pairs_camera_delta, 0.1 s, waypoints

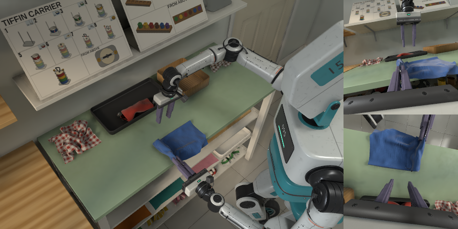R -39 15 1407, -15 66 74, -75 41 -52, 50. L 20 204 1348, -62 -59 51, 79 -43 44, 5. Base. Camera 1942, 0 -67 -74

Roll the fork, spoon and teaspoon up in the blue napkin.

R: position x=+0 y=+0 z=+0 | L: position x=+2 y=+0 z=+1 rotation rx=-4.6 ry=-4.1 rz=+3.4 grip=-1
